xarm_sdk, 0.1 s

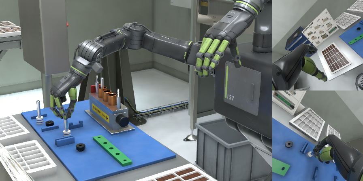R 596 -279 97, -1 -1 -100, 100 -2 -1, 1, tips 16 37 124, 24 50 125, 6 57 125, -10 42 57, -22 42 51. L 372 209 343, 0 0 -100, -100 0 0, 96, tips 15 12 123, 21 -106 124, 4 -106 125, -13 -107 122, -28 -104 102. Base. Camera 1031 991 625, -46 -83 -32, -87 49 -1
right.set_servo_cartesian([595.7, -279.4, 97.4, -179.6, 0.4, 89.1])
right.set_gripper_position(9)
right.move_thumb(15.9, 37.4, 124.2)
right.move_index(24.0, 49.8, 125.1)
right.move_middle(6.3, 56.9, 125.4)
right.move_ring(-10.3, 41.7, 56.5)
right.move_little(-21.9, 42.0, 51.0)
left.set_servo_cartesian([372.3, 208.8, 342.7, 179.9, -0.1, -89.9])
left.set_gripper_position(850)
left.move_thumb(15.0, 12.0, 123.1)
left.move_index(21.1, -105.6, 124.2)
left.move_middle(4.0, -106.2, 125.3)
left.move_ring(-12.6, -106.9, 121.5)
left.move_little(-28.2, -104.4, 102.2)
base.move(0.0, 0.0, 0.0)

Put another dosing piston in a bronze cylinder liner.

right.set_servo_cartesian([583.1, -283.9, 124.9, -179.6, 0.3, 89.2])
right.set_gripper_position(0)
right.move_thumb(15.9, 49.3, 119.8)
right.move_index(22.7, 46.5, 123.5)
right.move_middle(6.2, 48.8, 122.2)
right.move_ring(-10.3, 43.5, 55.7)
right.move_little(-21.3, 41.3, 51.4)
left.set_servo_cartesian([372.4, 208.9, 342.8, 179.9, -0.1, -89.9])
base.move(0.0, -0.1, 0.0)
